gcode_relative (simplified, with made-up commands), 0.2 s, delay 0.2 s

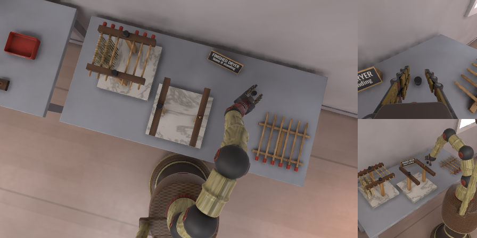R 644 -410 90, 50 -61 -61, -78 -63 0, 45. Base. Camera 407 22 1412, 7 0 -100, -2 -100 0

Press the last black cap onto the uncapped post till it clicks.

G91 G1 X2.4 Y-4.2 Z-15.1
